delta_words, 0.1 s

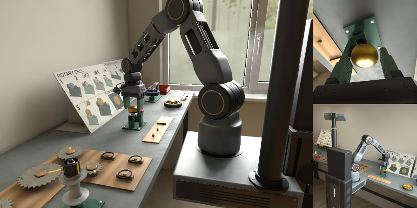R -110 286 938, -1 100 0, -90 -1 43, 58. Base. Camera 1206, 0 28 96, 100 2 0

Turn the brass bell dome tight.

R right 1 up 1 near 1 ccw 29
